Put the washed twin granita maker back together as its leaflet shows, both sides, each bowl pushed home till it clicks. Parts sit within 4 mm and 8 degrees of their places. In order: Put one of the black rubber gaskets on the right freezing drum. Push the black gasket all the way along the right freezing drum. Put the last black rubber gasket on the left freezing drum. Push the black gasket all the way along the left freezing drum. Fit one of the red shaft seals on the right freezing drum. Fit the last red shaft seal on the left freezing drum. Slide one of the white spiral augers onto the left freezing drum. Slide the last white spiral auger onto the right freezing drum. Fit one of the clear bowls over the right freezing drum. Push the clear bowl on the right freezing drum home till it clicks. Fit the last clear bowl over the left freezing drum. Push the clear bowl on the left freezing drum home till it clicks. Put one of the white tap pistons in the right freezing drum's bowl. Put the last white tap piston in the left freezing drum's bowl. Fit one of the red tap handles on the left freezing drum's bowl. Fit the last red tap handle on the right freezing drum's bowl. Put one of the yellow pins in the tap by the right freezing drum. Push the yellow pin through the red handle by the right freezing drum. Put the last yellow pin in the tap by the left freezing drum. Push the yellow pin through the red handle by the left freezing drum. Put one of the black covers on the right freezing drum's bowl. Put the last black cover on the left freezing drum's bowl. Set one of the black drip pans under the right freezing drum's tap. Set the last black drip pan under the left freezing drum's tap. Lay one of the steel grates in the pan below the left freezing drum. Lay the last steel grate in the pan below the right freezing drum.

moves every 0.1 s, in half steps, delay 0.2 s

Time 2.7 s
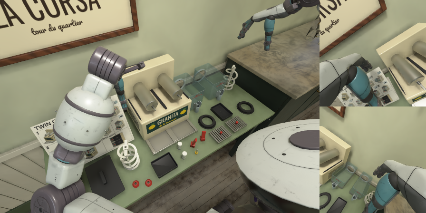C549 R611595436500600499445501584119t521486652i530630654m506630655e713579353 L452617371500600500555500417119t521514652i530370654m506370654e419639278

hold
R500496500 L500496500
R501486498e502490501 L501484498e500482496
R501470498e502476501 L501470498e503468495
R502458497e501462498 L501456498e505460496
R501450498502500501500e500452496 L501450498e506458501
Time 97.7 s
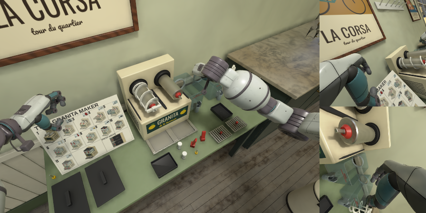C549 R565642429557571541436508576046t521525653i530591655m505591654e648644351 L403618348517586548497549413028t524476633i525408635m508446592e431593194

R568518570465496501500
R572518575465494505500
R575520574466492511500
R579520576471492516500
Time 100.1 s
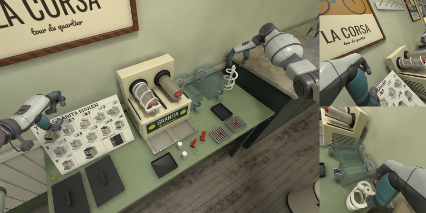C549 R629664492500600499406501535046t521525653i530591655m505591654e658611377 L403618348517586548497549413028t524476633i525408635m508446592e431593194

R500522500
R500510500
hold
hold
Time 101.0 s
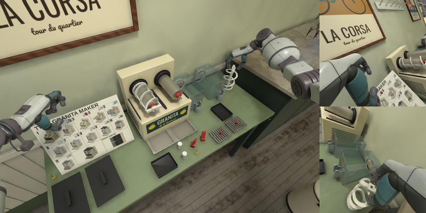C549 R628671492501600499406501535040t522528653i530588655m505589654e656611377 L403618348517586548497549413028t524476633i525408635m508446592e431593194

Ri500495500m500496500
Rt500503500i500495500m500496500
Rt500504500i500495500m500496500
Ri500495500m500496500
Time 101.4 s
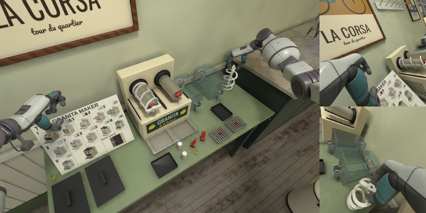C549 R628671492501600499406501535030t522532653i530582655m505584654e657611377 L403618348517586548497549413028t524476633i525408635m508446592e431593194

Rt500504500i500494500m500496500
Rt500504500i500499500m500496500
Rt500499500m500496500
Rm500495500
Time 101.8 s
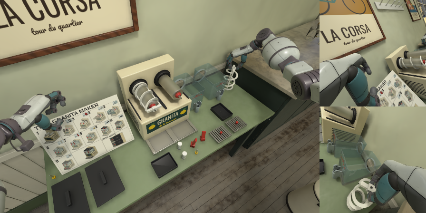C549 R628671492501600499406501535022t522535653i530577655m505579654e656611377 L403618348517586548497549413028t524476633i525408635m508446592e431593194

Rm500495500
Rm500495500
Rm500495500
Rt500505499i500496499m500499499
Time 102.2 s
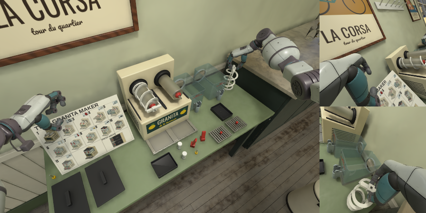C549 R629671492501600499406501535021t521534653i530577655m505573654e657611377 L403618348517586548497549413028t524476633i525408635m508446592e431593194

Rt501516496i500490497m501498498
Rt502525493i499485495m501495497
Rt502526492i499484494m501492497
Ri499483494
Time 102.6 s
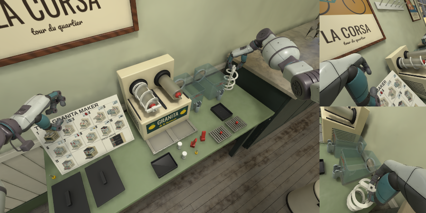C549 R629671492501600499406501535018t522536653i530576655m506572654e657611377 L403618348517586548497549413028t524476633i525408635m508446592e431593194

Rm500491496
R500498500
R500488500
R500476500
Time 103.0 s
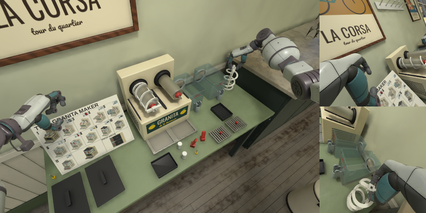C549 R628671492500600499406501535016t521537653i529575654m506571654e657611377 L403618348517586548497549413028t524476633i525408635m508446592e431593194

R500464500
R500458500
R501460498
R500466500
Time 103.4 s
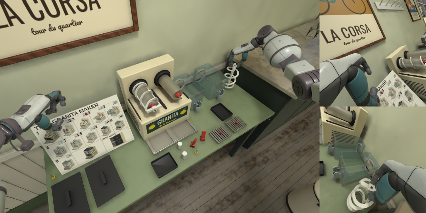C549 R628666492501600499406501535016t521537653i529575654m505571654e657611377 L403618348517586548497549413028t524476633i525408635m508446592e431593194

R500482500
R500492500
hold
hold
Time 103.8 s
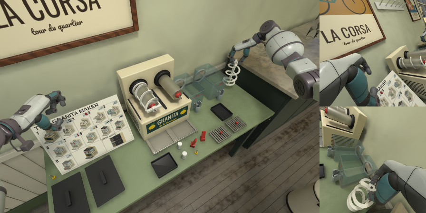C549 R628660492501600499406501535016t521537653i529575654m505571654e659610377 L403618348517586548497549413028t524476633i525408635m508446592e431593194

R505500496499508502500
R508500491500518500500
R511502485500526500500
R514502480502532501500
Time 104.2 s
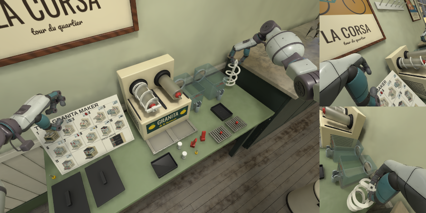C549 R629660492500600499407500537016t521537653i529575654m505571654e659611376 L403618348517586548497549413028t524476633i525408635m508446592e431593194

R514502478502536501500
R515504477500538500500
R514502478499538502500e518548455
R514502478499538502500e514544455
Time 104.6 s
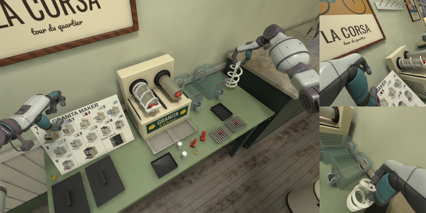C549 R632660488500600499420500560016t521537653i529575654m505571654e666622367 L403618348517586548497550413028t524476633i525408635m508446592e431593194

R513504477500538500500
R514500478501538498500
R515506477500538500500
R513504477500536500500
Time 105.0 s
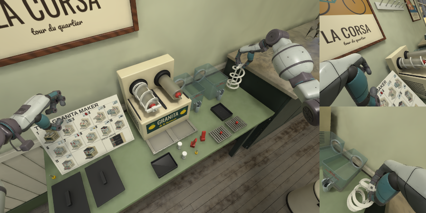C549 R635661484499600499438500578016t521537653i529575654m505571654e670631358 L403618348517586549497550413028t524476633i525408635m508446592e431593194

R514502478500536500500
R514502478500538500500
R514504478498538499500
R513504477498538499500
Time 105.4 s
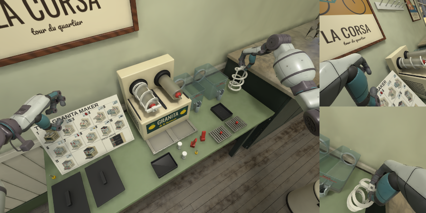C549 R638661479499600499462500592016t521537653i529575654m505571654e672638350 L403618348517586548497550413028t524476633i525408635m508446592e431593194

R514508478501536498500
R514518480501532498500
R507534488498520499500
R502544497498508499500
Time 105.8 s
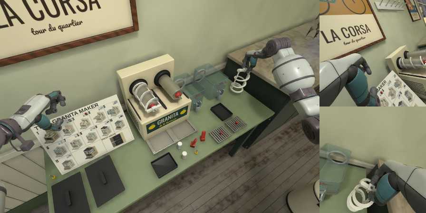C549 R642663474498600500493500600016t521537653i529575654m505571654e670643344 L403618348517586548497549413028t524476633i525408635m508446592e431593194

R500538500
R500524500t502519495i500487496m501494498
Rt501506499i500496499m500498500
Rt500499500i500501500m499500500
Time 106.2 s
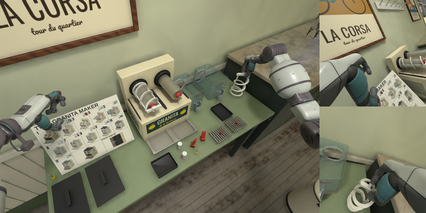C549 R643670472498600499499501600016t521537653i529575654m505571654e669647340 L403618348517586548497549413028t524476633i525408635m508446592e431593194

Rm500501500
R500502500m500501499
Rt500500499i500501500m500501500
Rt500498500i500503500m500503500
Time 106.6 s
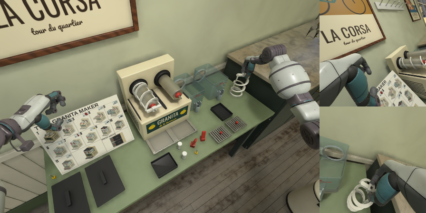C549 R643671472498600499499501600020t521535653i529577655m505572655e669647340 L403618348517586548497549413028t524476633i525408635m508446592e431593194

Rt500494500i500507500m500509500
Rt500491500i500509500m500514500
Rt500490500i500510500m500515500
Rt500494500i500507500
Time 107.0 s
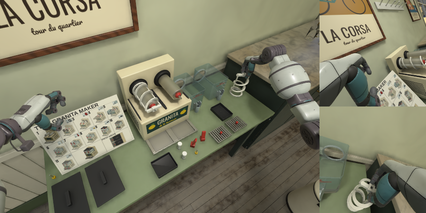C549 R643671472498600499499501600026t521532653i529581655m505576654e669647340 L403618348517586548497549413028t524476633i525408635m508446592e431593194

Rt500498500
Rt500501500
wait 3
R501478498
R502458497
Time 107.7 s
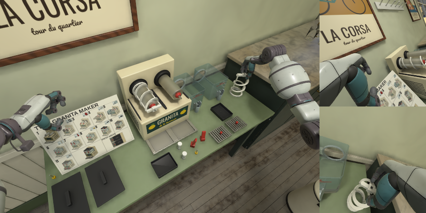C549 R643671472498600499499501600046t521525653i530591655m505591654e669647340 L403618348517586548497549413028t524476633i525408635m508446592e431593194

R508448486
R515454474
R523464460
R526474453
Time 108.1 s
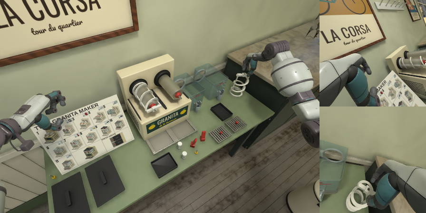C549 R643664471498600499499501600046t521525653i530591655m505591654e670646341 L403618348517586548497550413028t524476633i525408635m508446592e431593194

R525484455e518512469
R522488464
R511494481
R504500493
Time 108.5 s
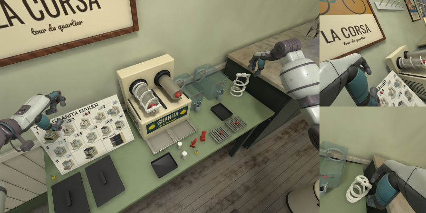C549 R649658462498600500499500600046t521525653i530591655m505591654e675648335 L403618348517586548497550413028t524476633i525408635m508446592e431593194

hold
hold
hold
B500504500
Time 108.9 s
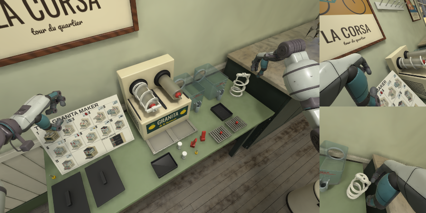C549 R650658459498600499499501600046t521525653i530591655m505591654e676648333 L403618348517586548497549413028t524476633i525408635m508446592e431593194

B500512500
B500520500
B500527499
B500531499
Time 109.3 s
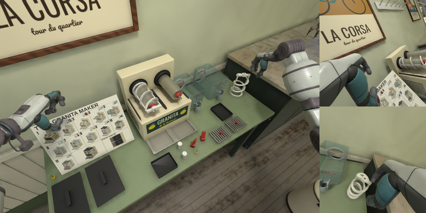C549 R649658459498600499499501600046t521525653i530591655m505591654e674648332 L402618347516586548497549413028t524476633i525408635m508446592e429593193

B500532499
B500529500
B500525500
B500518500
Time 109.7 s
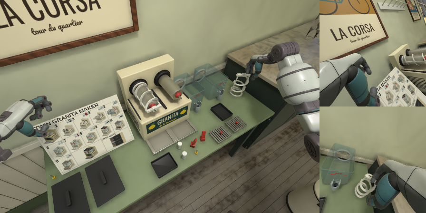C549 R639657453498600499499501600046t521525653i530591655m505591654e664648325 L392618341517586548497549413028t524476633i525408635m508446592e418593187

B500510500
hold
hold
hold
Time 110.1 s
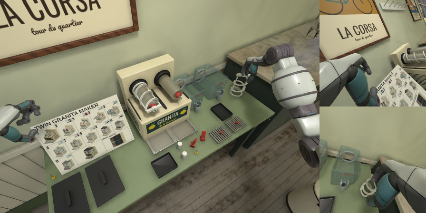C549 R630657447499600499499501600046t521525653i530591655m505591654e657648321 L383619336517586548497550413028t524476633i525408635m508446592e411593183

hold
hold
hold
hold
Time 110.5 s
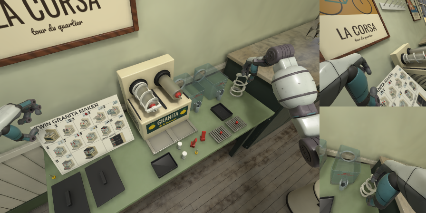C549 R632658448498600499499501600046t521525653i530591655m505591654e657648321 L385618337517586548497549413028t524476633i525408635m508446592e411593183

hold
hold
R508504518 L518508508500502500500
R518506538 L539516517
